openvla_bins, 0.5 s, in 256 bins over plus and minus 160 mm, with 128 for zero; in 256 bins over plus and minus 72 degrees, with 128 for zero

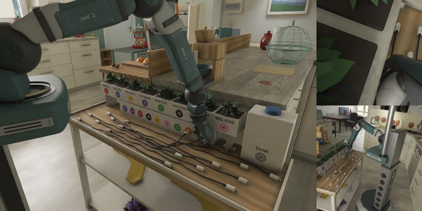R 179 142 881, -14 50 86, 54 76 -36, 1, tips 13 37 105, 18 59 108, 7 46 63. Base. Camera 504, -1 -92 -39

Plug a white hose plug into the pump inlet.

127 129 127 128 128 128 0 124 118 137 125 138 139 128 128 128 128 128 128
